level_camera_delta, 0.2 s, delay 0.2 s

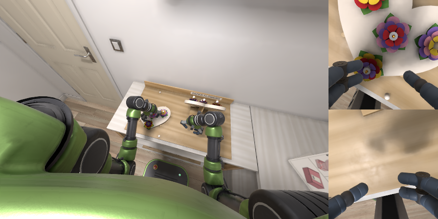R 172 700 264, 0 100 0, 90 0 -44, 42, tips 0 -30 130, 12 29 131, -12 29 131. L -90 718 359, -1 100 1, 96 1 27, 61, tips 0 40 139, 12 -38 140, -12 -38 140. Base. Camera 811, 0 86 51, 100 0 0

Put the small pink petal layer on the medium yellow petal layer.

R500500500500500500499t500500500i500500500m500500500 L583497576503510504501t500500500i500500500m500500500 B500500500
